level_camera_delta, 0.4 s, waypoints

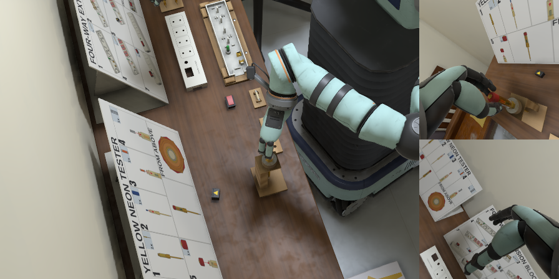R -157 1213 947, 0 100 0, -83 0 -56, 81, tips 13 -10 103, 18 89 104, 3 90 105. L 37 1382 650, 0 100 0, 26 0 96, 22, tips 12 -22 104, 20 -57 106, 5 -57 106. Base. Camera 2380, -6 90 43, 100 7 0

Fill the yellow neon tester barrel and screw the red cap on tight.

R501500499 L501501500500500500493t500495501i500506500m500506500 B500500500
